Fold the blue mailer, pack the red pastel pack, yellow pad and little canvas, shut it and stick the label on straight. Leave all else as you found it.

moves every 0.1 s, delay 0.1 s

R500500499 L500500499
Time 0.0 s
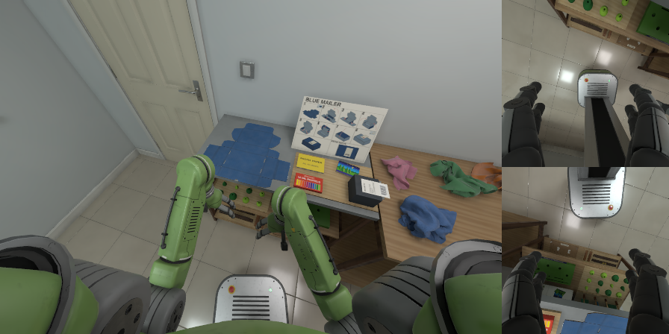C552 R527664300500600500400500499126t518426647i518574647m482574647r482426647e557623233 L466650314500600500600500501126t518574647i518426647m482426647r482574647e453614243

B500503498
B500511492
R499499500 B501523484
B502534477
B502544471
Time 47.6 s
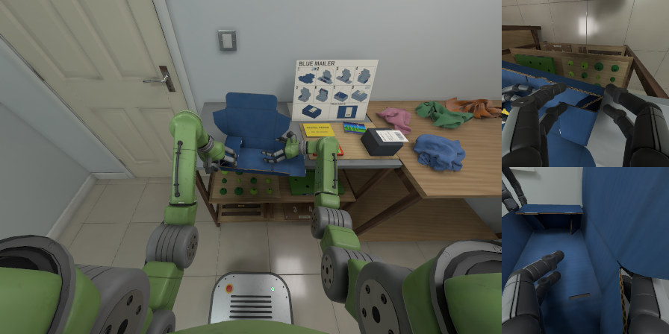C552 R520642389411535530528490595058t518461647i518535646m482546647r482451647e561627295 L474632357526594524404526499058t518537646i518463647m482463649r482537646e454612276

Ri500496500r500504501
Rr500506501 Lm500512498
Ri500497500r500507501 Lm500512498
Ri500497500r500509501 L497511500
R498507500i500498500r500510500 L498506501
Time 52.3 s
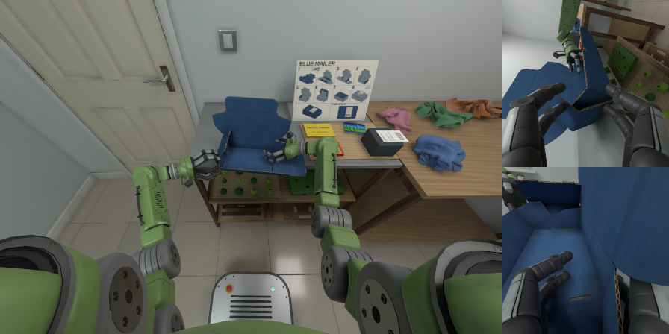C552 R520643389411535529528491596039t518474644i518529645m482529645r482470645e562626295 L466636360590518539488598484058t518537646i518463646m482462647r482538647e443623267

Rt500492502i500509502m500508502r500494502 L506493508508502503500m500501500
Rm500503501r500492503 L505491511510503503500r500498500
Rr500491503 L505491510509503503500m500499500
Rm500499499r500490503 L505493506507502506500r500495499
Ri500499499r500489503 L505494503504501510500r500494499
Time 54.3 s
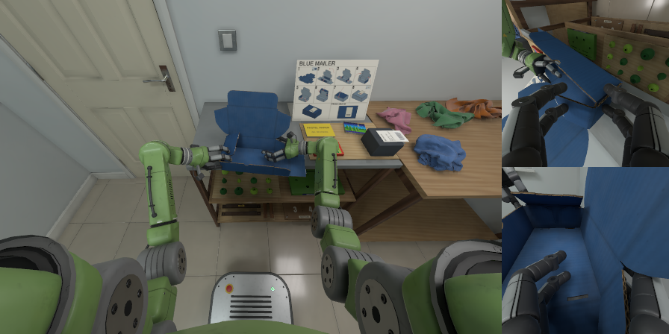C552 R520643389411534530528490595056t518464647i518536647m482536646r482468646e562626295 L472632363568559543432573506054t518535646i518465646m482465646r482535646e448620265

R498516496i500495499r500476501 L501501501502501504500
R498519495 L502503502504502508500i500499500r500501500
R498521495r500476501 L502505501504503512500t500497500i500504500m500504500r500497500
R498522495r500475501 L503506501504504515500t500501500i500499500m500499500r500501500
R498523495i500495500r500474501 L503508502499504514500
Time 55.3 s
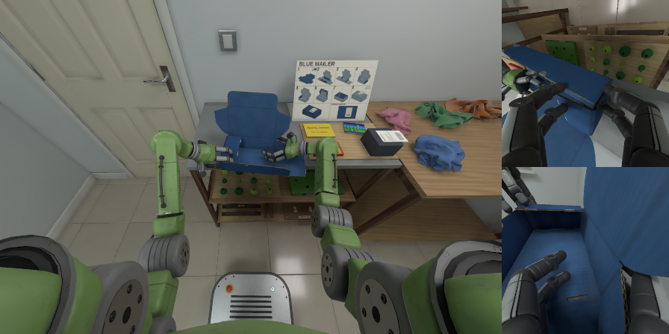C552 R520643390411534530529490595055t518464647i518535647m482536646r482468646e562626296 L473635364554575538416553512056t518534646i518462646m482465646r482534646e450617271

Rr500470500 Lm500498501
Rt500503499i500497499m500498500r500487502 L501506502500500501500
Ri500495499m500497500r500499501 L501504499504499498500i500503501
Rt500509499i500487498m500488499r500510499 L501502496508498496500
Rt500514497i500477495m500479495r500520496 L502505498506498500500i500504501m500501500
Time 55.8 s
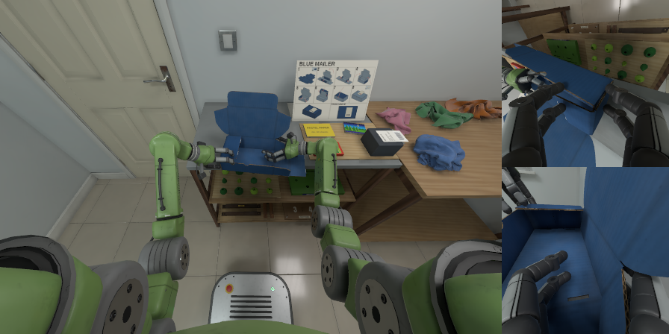C552 R520643390411533530529490595052t518467646i518535646m482533646r482469645e562626296 L473635363556572541418555514060t518537646i518461647m482461647r482537646e450618269

Rt500514497i500475494m500479494r500521495 L502508501501500505500i500502500
Rt500495502i500501501m500502501r500497502 L503511504496501507500m500502500
Ri500502501r500496503 L503512505492501509500
Rt500490502r500496503 L503507506491501509500i500501499
Rm500501500r500495503 L501505505492500509500m500503499
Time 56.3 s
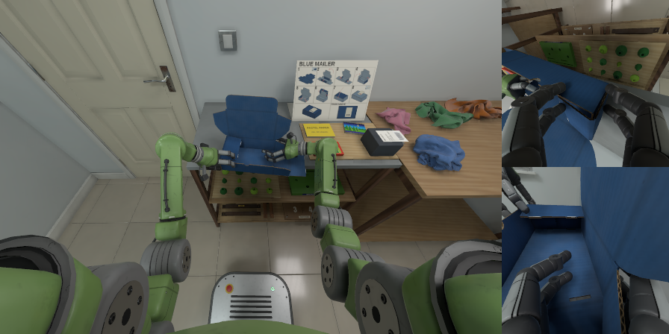C552 R520643390411534530528491595046t518471647i518533647m482532647r482471645e562627296 L474638363549579538413548514058t518537646i518463647m482461647r482537646e451619269

L501504504495500506500i500499500
Rr500494503
Ri500497500m500499500r500493503 Lm500503500
L500502503
Ri500496499r500492503 L500503503498500501500
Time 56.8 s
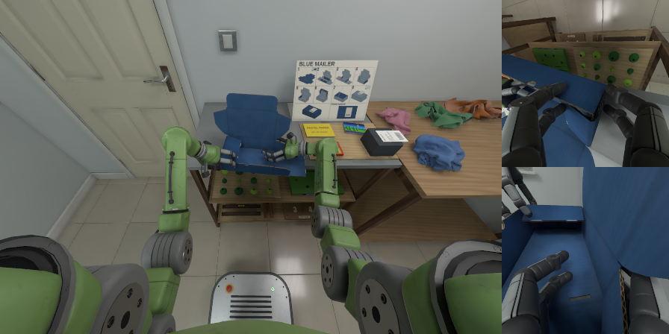C552 R520643390411534530528491595050t518468646i518534647m482533647r482471646e562627296 L474639364544584533410543511058t518537646i518463646m482462646r482537646e451616273

Ri500495499 L499508506492501502500m500503500
Rr500491503 L498513509487502505500
Rr500490503 L497511508488503511500m500503500
Ri500494498m500498499 L496507506491503516500
R499522498m500499499r500490503 L496504505494502518500m500503500
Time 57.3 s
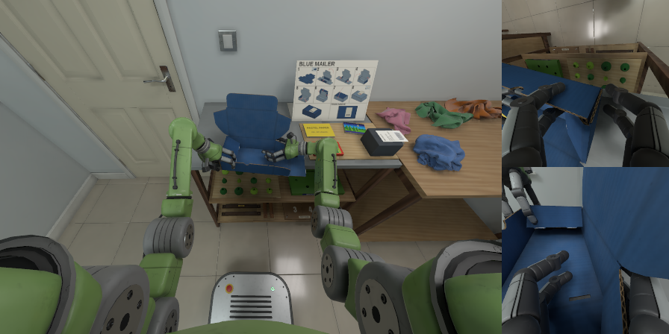C552 R520643390411534530528491595049t518468646i518533647m482532647r482471646e562627296 L472642365535592518406534509059t518537646i518462647m482462646r482537646e452611281

Ri500494499r500489504 L496503504495501519500
Ri500494499 L497503504495501520500
L498503504495501520500i500501500
Ri500493499r500488503 L499502504495500519500
L499502504495500519500i500501500
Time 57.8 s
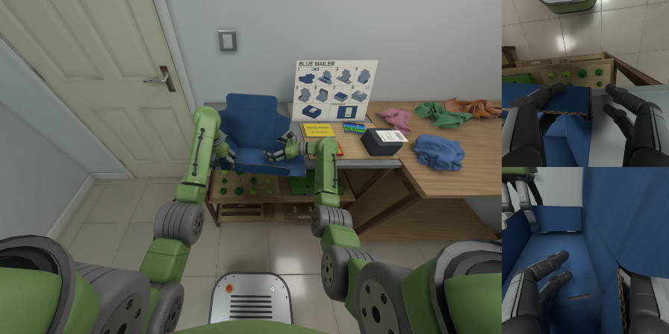C552 R520643390411534530528491595048t518468646i518533647m482532646r482470647e562626296 L470643366502600508401501510059t518537646i518462647m482463646r482537646e458605288

L500503503496499520500i500501500m500503501
Rr500487503 L501504503497499519500
L501503503498499512500i500501500m500502501
Ri500493499r500486503
Rm500500501
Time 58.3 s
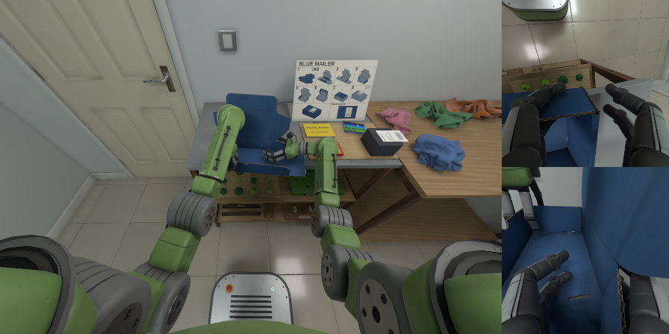C552 R520643390411534530528491595048t518468646i518532647m482532646r482470647e561626296 L469643366475597503404475510058t518537646i518463647m482463647r482537646e466602293

Lm500501500
Lt500498500i500503500r500497500
Rr500486502 Lt500492500i500509500r500492500
Ri500493498r500485502 Lt500488500i500512500m500501499r500488500
Lt500488500i500512500r500488500
Lt500488500i500513500r500488500
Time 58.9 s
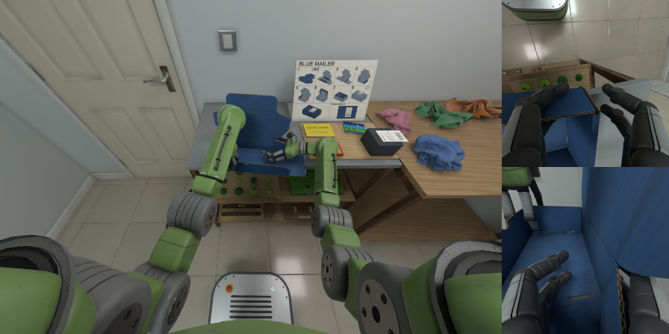C552 R520643390411534530528491595047t518468646i518532647m482532647r482469646e562626296 L469643366475597503404474510044t518530646i518470647m482463647r482531647e466602293

Lt500489500i500512500m500501500r500488500
Rr500485503 Lt500489500i500513499m500500501r500488500
Lt500499499i500504498m500505500r500498499
Lt500500498i500505497m500510499r500496497
Lt500498498i500506497m500514498r500495497
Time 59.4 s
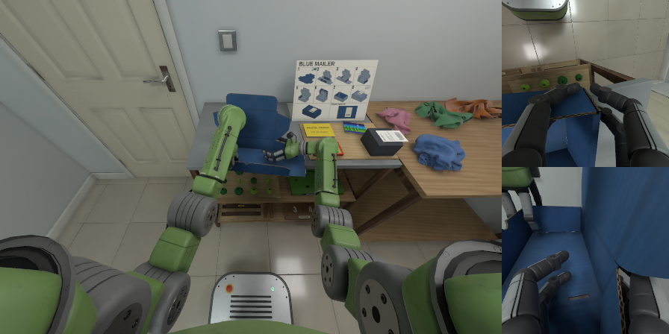C552 R520643390411534530529491595047t518468646i518531646m482532647r482469646e562626296 L469643366474597503404474510012t518514646i518485646m482463647r482515646e466602293

Rr500484503 Lt500494499i500507498m500513498r500493498
Ri500494499
Li500505499m500509498r500494498
Lt500497499i500505499m500510498r500492498
Lt500496499i500506499m500511498r500491497
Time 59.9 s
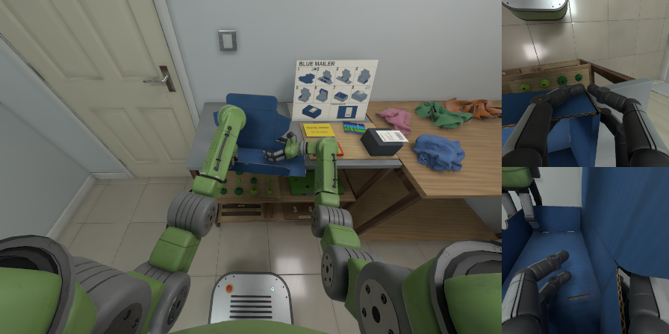C552 R520643390411534530528491595047t518468646i518531646m482532647r482469646e562626296 L469643366474597503404474510002t518510644i518492643m482471646r482512645e466602293

Li500506498m500512497r500489496
Lt500496499i500506498m500514497r500488496
Rr500483503 Lt500499499i500503499m500510498r500492497
Lt500504501i500496502m500502500r500499500
hold
Lt500499499i500502499m500509498r500493497
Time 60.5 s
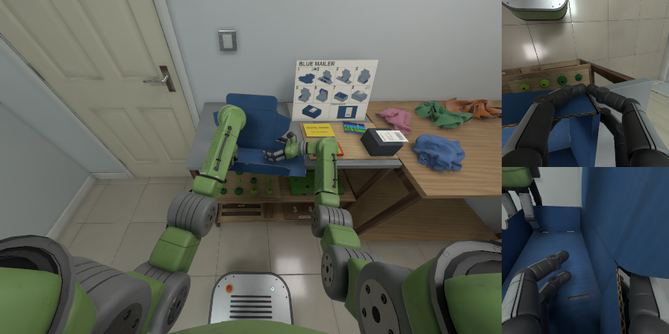C552 R520643390411534530529491595047t518468646i518531647m482532647r482469646e562626296 L469643366474597503404474510000t518509644i518494644m482472646r482512645e466602293

Lt500489495i500515492m500521493r500481491
Li500516492m500522493r500481491
Lt500490496i500514493m500524493r500479490
Lt500497499i500506498m500514497r500488495
Rr500482502 Lt500504502i500495502m500503500r500498500
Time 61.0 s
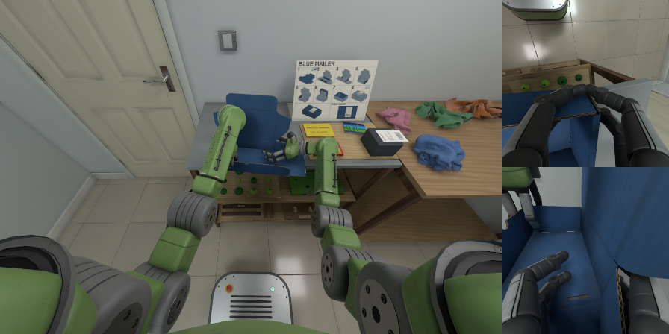C552 R520643390411534530528491595047t518468646i518531647m482532647r482469646e562626296 L469643366474597503404474510000t518506643i518495643m482473646r482511645e466602293

Lt500505502i500495502m500502500
hold
Ri500495499 Lt500493497i500510496m500516496r500486494
Lt500483491i500523487m500529489r500474486
Lt500482490i500524485m500532487r500471483
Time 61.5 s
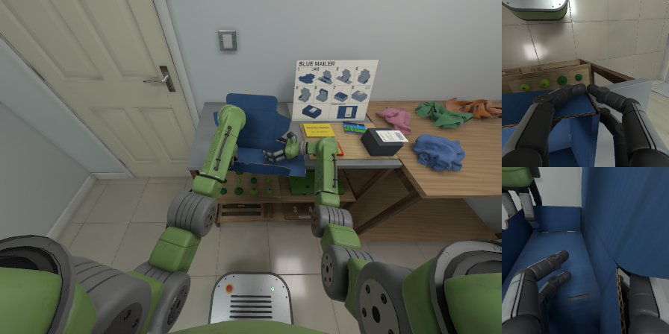C552 R520643390411534530529491595047t518468646i518531647m482532647r482469646e562626296 L469643366474597503404474510000t518507644i518495643m482473646r482511645e466602293

Lt500488493i500518489m500528489r500475486
Lt500495497i500508495m500516495r500484492
Lt500502501i500498501m500502500r500495498
Lt500506502i500493503m500494502r500501501
Rr500482503
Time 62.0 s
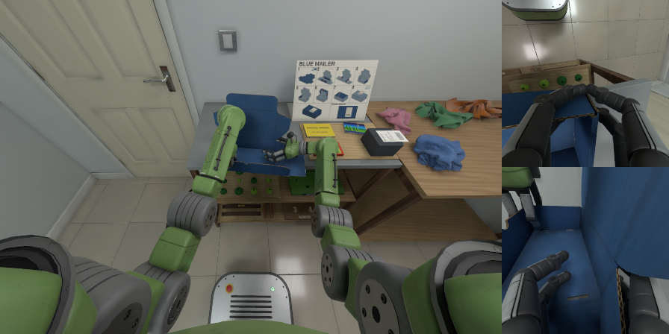C552 R520643390411534530529491595047t518468646i518531647m482532647r482469646e562626296 L469643366474597502404474510000t518508644i518495643m482480644r482510645e466602293

Lt500499499i500501499m500502499r500494497
Lt500488494i500516491m500518493r500481490
Rr500481503 Lt500479489i500527483m500530487r500470482
Ri500496500 Lt500484491i500523486
Lt500491495i500514493m500516494r500479489
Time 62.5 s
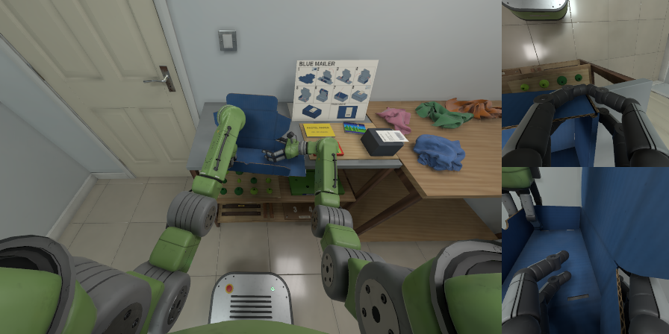C552 R520643390411534530528491595047t518468646i518531647m482532647r482469646e562626296 L469643366474597502404474510000t518506643i518496642m482487642r482508644e466602293

Lt500498498i500504498m500500501r500490495
Ri500496499 Lt500505502i500494503m500490504r500499500
Lt500506502i500492503m500488503r500502501
Li500493503
Lt500494497i500508496m500508497r500488494
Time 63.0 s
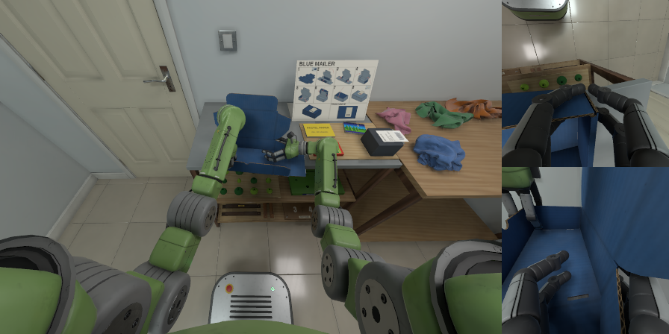C552 R520643390411534530529491595047t518468646i518531647m482532647r482469646e562626296 L469643366474597502404474510005t518512644i518491644m482478645r482510645e466602293

Lt500483492i500522488m500524491r500476487
Ri500497499 Lt500480490i500527484m500528488r500471482
Lt500487493i500518489m500516493r500476486
Lt500494497i500510495m500506498r500484492
Lt500501501i500500501m500496502r500494498
Lt500506503i500492504m500489504r500501501
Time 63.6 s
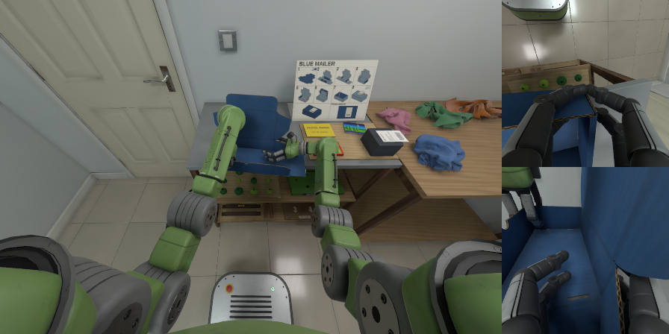C552 R520643390411534530528491595046t518468646i518531647m482532647r482469646e562626296 L469643366474597502404474510000t518507643i518496642m482487642r482508644e466602293

Ri500498499 Lt500506502i500493503m500490503
Rr500480502 Lt500500499i500500499m500498500r500495497
Lt500488494i500516491m500516494r500481490
Lt500479489i500528483m500528487r500470482
Lt500483491i500523486
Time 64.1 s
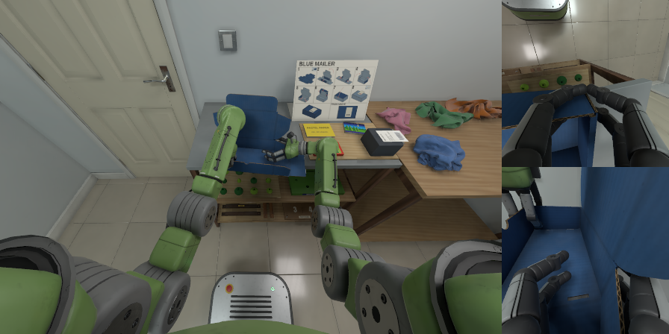C552 R520643390411534530528491595047t518468646i518531646m482532647r482469646e562626296 L469643366474597502404474510000t518507643i518496642m482486643r482508644e466602293

Ri500498500 Lt500491496i500513493m500510496r500481490
Lt500498499i500504498m500501500r500490495
Lt500505502i500494503m500490503r500499500
Lt500506502i500492503m500489503r500501500
Rr500479503
Lt500495498i500506497m500506498r500490495
Lt500484493i500521489m500522492r500477488
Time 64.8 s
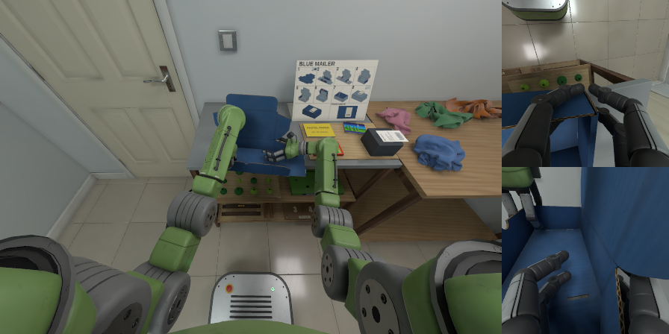C552 R520643390411534530529490595047t518468646i518531646m482532647r482469646e562626296 L469643366474597502404474510006t518512645i518490644m482477645r482510645e466602293

Ri500499500r500479502 Lt500480489i500528483m500529487r500470482
Lt500486492i500521488m500519491r500473484
Lt500493496i500511494m500508497r500483491
Lt500500499i500502500m500498501r500492497
Lt500507502i500492503m500489503r500501500
Li500492503r500501500
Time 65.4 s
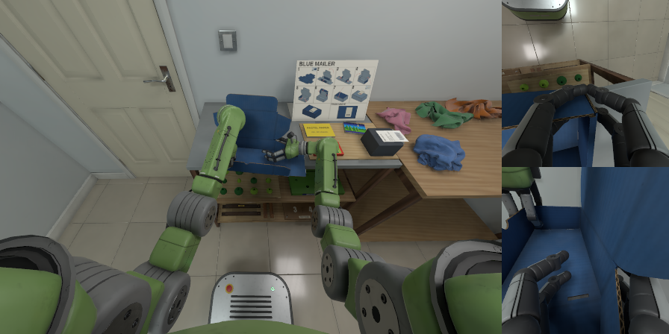C552 R520643390411534530529490595047t518468646i518531647m482532647r482469647e562626296 L469643366474597502404474510000t518508643i518496642m482487643r482508645e466602293

Lt500501500i500497501m500496501r500496498
Lt500489495i500514493m500514495r500482491
Lt500480490i500527484m500528488r500471483
Lt500483491r500471482
Lt500490495i500514492m500512495r500479488
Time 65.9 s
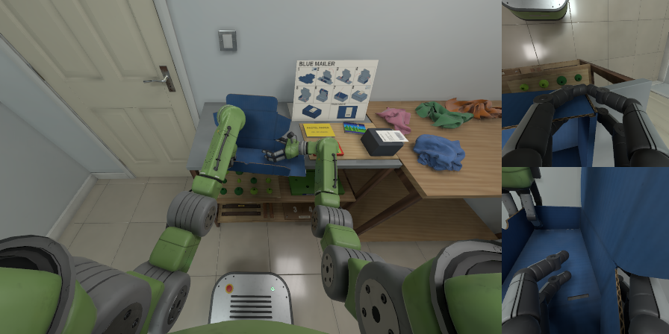C552 R520643390411534530529490595047t518468646i518531647m482532647r482469647e562626296 L469643366474597502404474510000t518507642i518496642m482487642r482508644e466602293

Lt500497499i500505498m500502500r500488495
Rr500478501 Lt500504502i500495502m500492503r500498499
Ri500499500 Lt500507502i500492503m500489503r500501500
Li500493503
Lt500496499i500505498m500504499r500490496
Lt500484493i500520489m500521492r500477488
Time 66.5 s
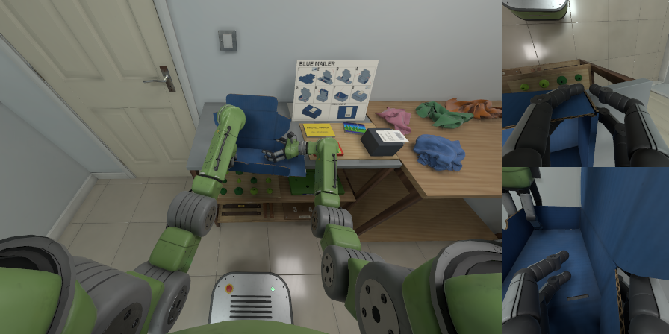C552 R520643390411533530529490595047t518468646i518531647m482532647r482468646e562626296 L469643366474597502404474510007t518513644i518490644m482478645r482510645e466602293

Lt500479489i500528483m500529487r500470482
Lt500485491i500521487m500520490r500473483
Rr500478502 Lt500492496i500513494m500510496r500481490
Lt500495497i500509496m500508497r500484492
Lt500505501i500496501m500502501r500496498
Lt500514503i500484504m500495503r500508501
Lt500516504i500480505m500493504r500512502
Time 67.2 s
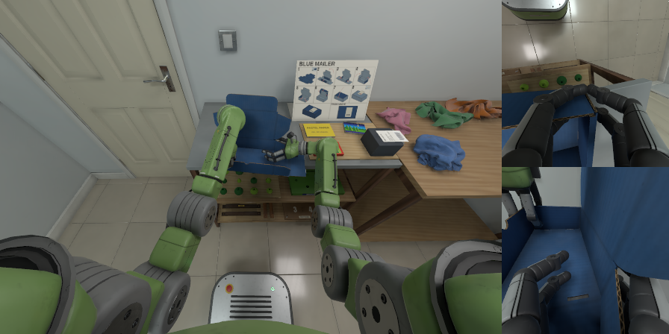C552 R520643390411533530529490595047t518468646i518531647m482532647r482468646e562626296 L469643366474597502404474510000t518508643i518496642m482487643r482508645e466602293

Lt500511502i500482504m500493503r500512501
Lt500504501i500488502r500507501
Ri500500501 L499495501501500496500t500499500i500494501m500499500r500502500
Ri500500501r500478503 L498485500504500491500i500498501
Ri500500499 L498478499506501488500i500501501
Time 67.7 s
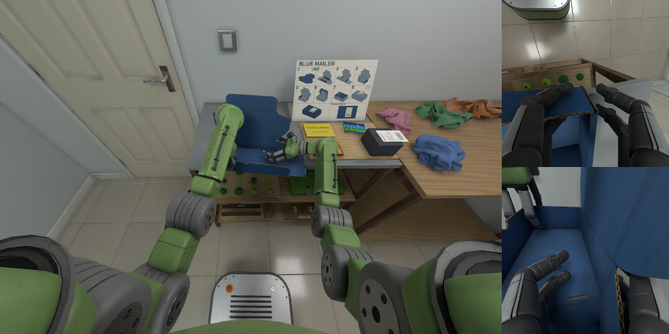C552 R520643390411533530529490595047t518468646i518531647m482532647r482468646e562626296 L469641366478598504403478510033t518522646i518474647m482480647r482521646e465602292

Ri500500499 L498476499506501487500t500499500i500505500
L498476499506501486500i500505499
Rr500478502 L498475499506502486500i500504499
Re497505494 L498482500504501490500t500499500e491500494
L499492501i500502499
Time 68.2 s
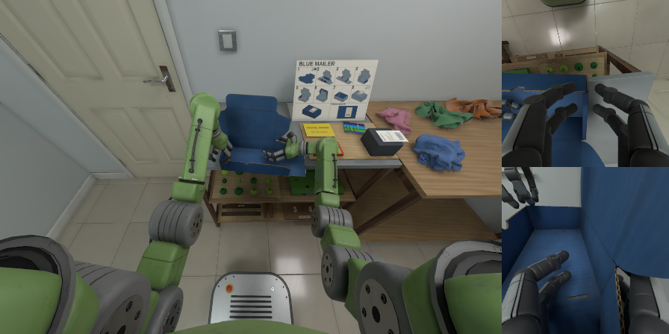C552 R520643390411533530529490595047t518468646i518532646m482532647r482469647e562626296 L469629365500599516401499511027t518521646i518478647m482480647r482520646e459599286

L500500502500500499500
Li500501500
hold
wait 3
L498502502
hold
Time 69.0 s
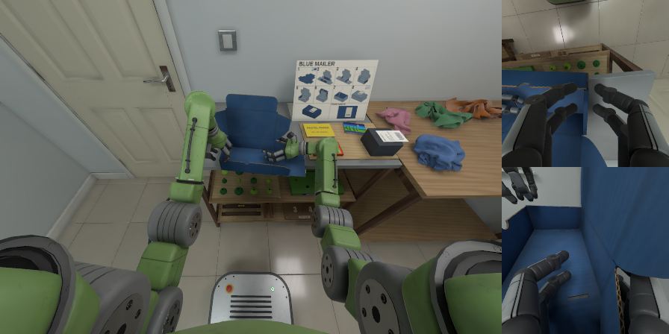C552 R520643390411533530529490595047t518468646i518532646m482532647r482469647e562626296 L469627365504598518401502511024t518520646i518480647m482480647r482520646e458600286

hold
Rr500478501 L500501503499500499500t500501500i500501500
L502501511496500497500t500496500i500505500m500505500r500496500
L503500520493501494500
L504499524491501493500i500505500m500505500r500496500
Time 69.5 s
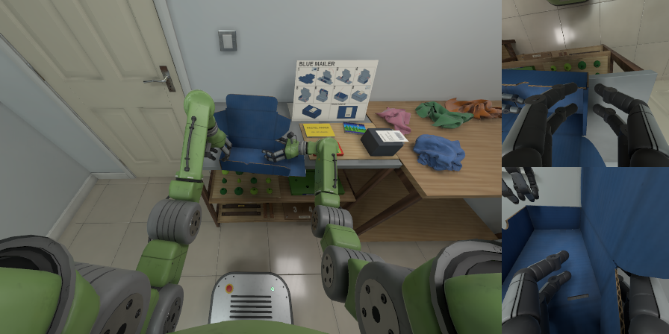C552 R520643390411533530529490595047t518468646i518532646m482532647r482469646e562626296 L469627366506599515401504511023t518520646i518481647m482481647r482520646e458598288

L503499524491501492500t500496500i500505500m500505500r500496500
Rr500478502 L504499523492501492500i500505500m500505500r500496500
L504500522492501493500t500496500i500505500m500505500r500496500
L503505519493500494500t500496500i500505500m500505500r500496500
L502510514496500495500t500496501i500505500m500505500r500496501
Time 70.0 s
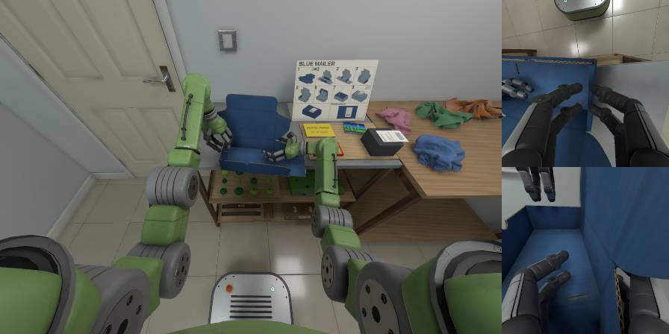C552 R520643390411533530529490595047t518468646i518532646m482532647r482468646e562626296 L471627377520598498403520511008t518513646i518489647m482489647r482513646e456586305

L501512508498500497500t500496501i500506500m500505500r500496501
Rr500479502 L501511503t500496500m500504500r500495500
L502512501t500495500r500496501
L503515501t500491496i500513493m500514493r500489495
L504518501t500483491i500526484m500527484r500477487
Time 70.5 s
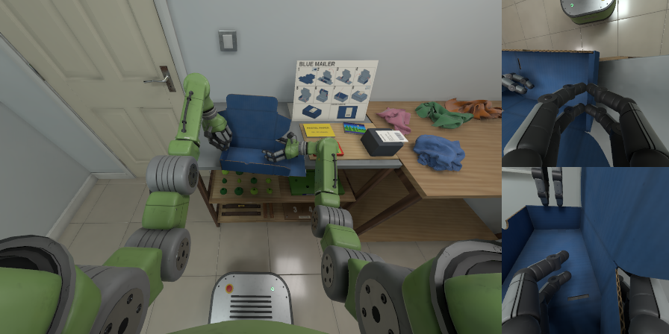C552 R521643390411534530529490595048t518468646i518532646m482532647r482469646e562626296 L472629382524597495403524510000t518507646i518494647m482493648r482506646e455585310

L505520501t500477486i500536475m500536475r500468478
Rr500476502 L506519500i500535476r500470480
L506518500m500535476
Ri500498500 Lt500480489
Rr500475502
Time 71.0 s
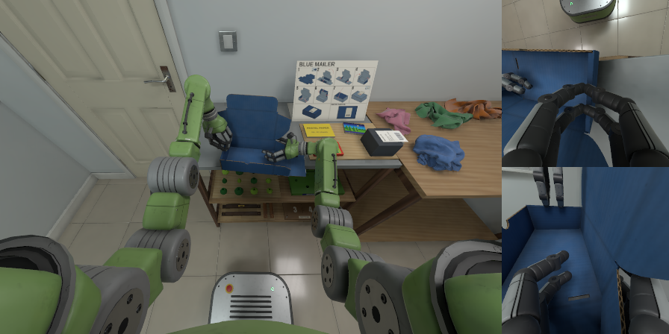C552 R521643390411534530529490595048t518468646i518533646m482532647r482470646e562626297 L472630382524597496403524510000t518503643i518495647m482494647r482503644e455586311

hold
Ri500497500
L504514500
Rr500474502 L505498500
L509484501499499501500e505490501
L520487507501499504500e514494505
Ri500501500e498507495 L531506510501499508500e522503509
L531525508501500509500
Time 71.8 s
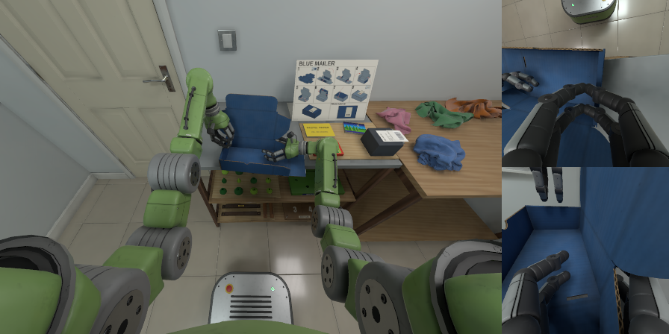C552 R520642390411533530529490595046t518468646i518530647m482532647r482467647e562626296 L476626382521598495403522509000t518504645i518495647m482494647r482503644e458583311

L522532505501500509500
L513533502501500507500
Rr500477501 L507528501502500505500
L505524500502500504500t500482490i500531480m500531480r500474484
L504520500501500504500t500488493i500522487m500522487r500483490
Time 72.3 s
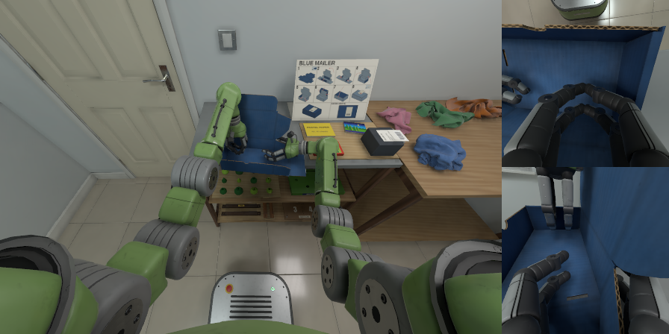C552 R520642390411533530529491595047t518468646i518531647m482532647r482468647e562626296 L486640384507600496401508509000t518504645i518495647m482494647r482503644e467590312

L503516500t500496497i500512494m500512494r500493496
Rr500477502 L501514501t500501500i500504498m500504498r500501500
L499513501t500501499i500503498
L498516500t500500499m500502499
L498516500t500495498i500509496m500508497r500492497
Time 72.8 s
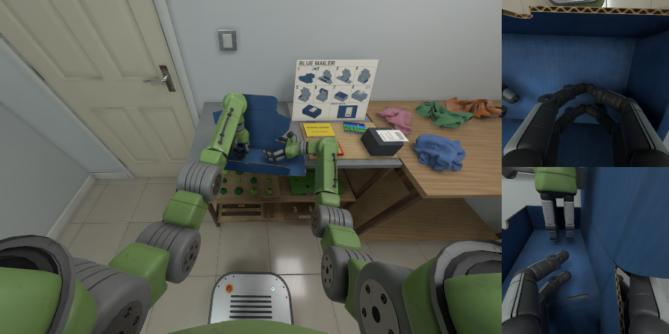C552 R520642390411533530529490595047t518468646i518532647m482532647r482469647e561626296 L488646385504600498401504510000t518508645i518495646m482495645r482507645e468595312

Lt500485493i500521488m500521488r500480489
Rr500475501 Lt500477488i500532479m500532479r500469480
Li500532479r500469480
Ri500498500 Lr500469481
R497523498500497497500r500475501 L497515499498498501500t500501502i500499502m500499502r500501503
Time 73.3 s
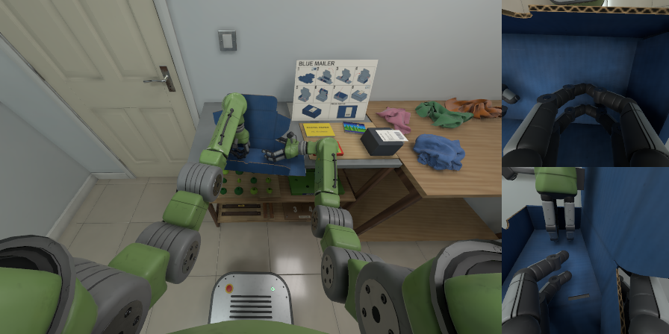C552 R520642390411533531529490595048t518468646i518532647m482532647r482469647e561626297 L488646385504600498401504510000t518505644i518496645m482496644r482505644e468595313

R496522498500495497500 L497515496498495501500
R496523498500494496500r500475501 L497516494498494500500t500500502m500500502r500500502
R495523498500493496500r500475501 L497516491497493500500t501500500i500502499m500501500r500499500
R494523497500492496500 L497517489497493500500t501491495i500516492m500515492r500486493
R494522497500493497500i500500499 L497517490497495501500t501482490i500528483m500528483r500474484
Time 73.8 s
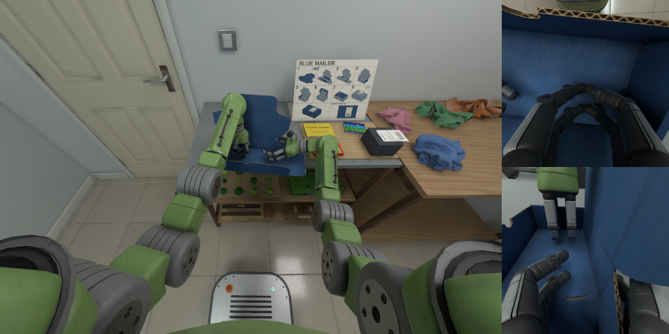C552 R520642390409533524522490597047t518468646i518531647m482532647r482468646e562623300 L488646383504600499400504502000t518506646i518494646m482494646r482506646e468596310

R495522496500495497500 L497516492497497501500t500478487i500533478m500533478r500469479
L497516495497498500500m500532479r500469480
R496522496 Lm500532480
Ri500500501 Li500532479
hold
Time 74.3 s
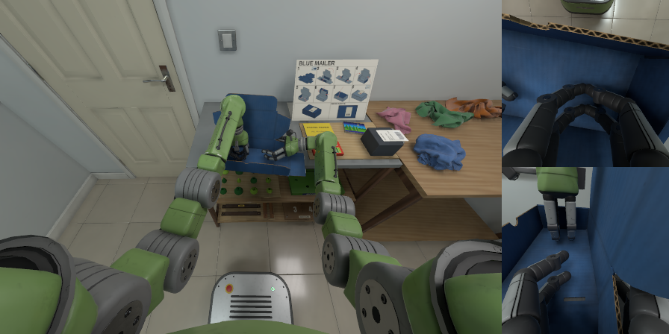C552 R519642390408534518516490598047t518468646i518531646m482532647r482468646e563620304 L487646382505600499400505496000t518505644i518495645m482495645r482504644e467596309

hold
R496508496t500497500i500503500m500503500r500471501
R497496495
R505494496500504498500i500503500r500470500
R514496498499509499500r500485498
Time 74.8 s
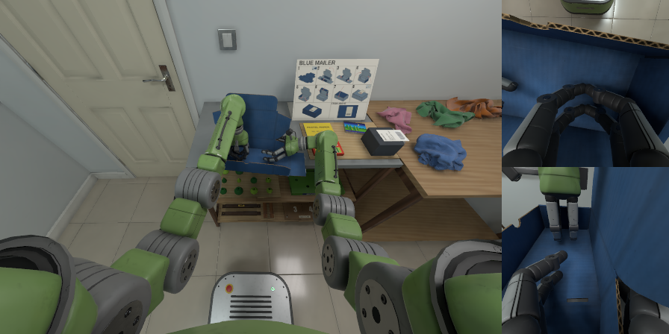C552 R519641388408536518516491598054t518466646i518535647m482534647r482447648e562620302 L487646381505600499400505496000t518505644i518495645m482495645r482504644e467596307

R520498498499511500500r500514500
R521500499498511500500r500523500
R520501499497511500500r500521500
R520502499497512501500r500511499
R520502499497512501500
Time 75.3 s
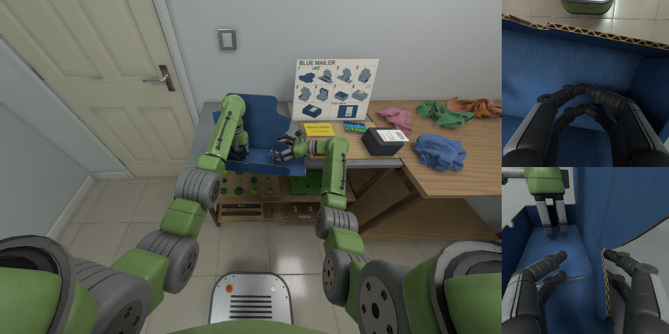C552 R530640388414537535535495593054t518466646i518535647m482534647r482462647e564626294 L487646381505600499400505496000t518505644i518495645m482495645r482504644e467596307

R520501497497510500500
R519501486498502500500r500501500
R517501474499494500500
R507501473500491500500
R494501479500492500500
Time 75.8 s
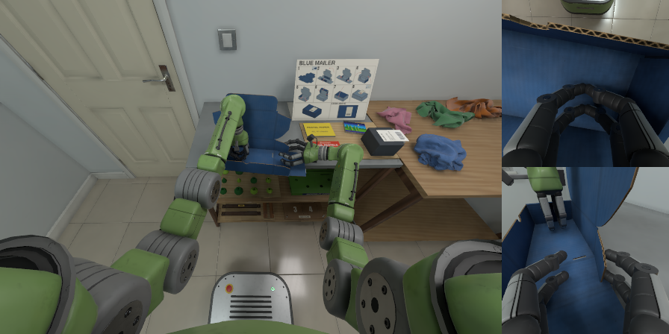C552 R541641381416538538541499591054t518465646i518536647m482535647r482465647e567629286 L487646381505600499400505496000t518505644i518495645m482495645r482504644e467596307

R483501487500494500500
R476501494500496500500i500498499
R473501499
R473500501
R474500503i500499500
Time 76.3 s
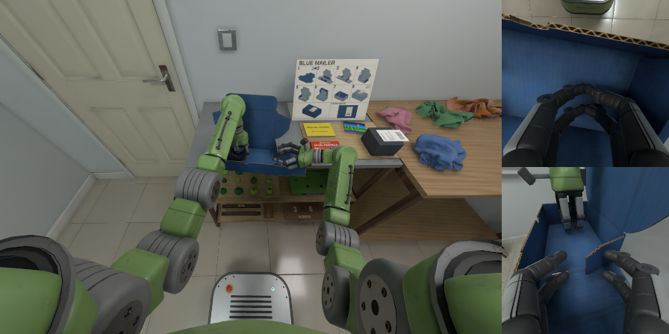C552 R531641376413538532534498594054t518465646i518535646m482535647r482465647e564630283 L487646381505600499400505496000t518505644i518495645m482495645r482504644e467596308

R475500504
R478501507
R481501509500502500500
R487500509i500500501
R492500506500502500500
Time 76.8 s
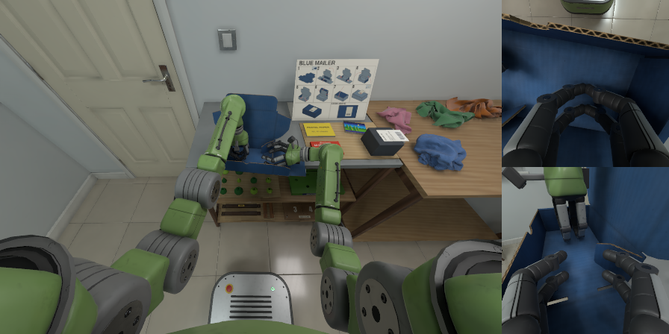C552 R519641379414538533535498594052t518465646i518534646m482535647r482465647e559631284 L487646381505600499400505496000t518505644i518495645m482495645r482504644e467596308

R496500504
R501501501
R518501492500498500500
R535501484500496500500i500502500
R544501484i500503500
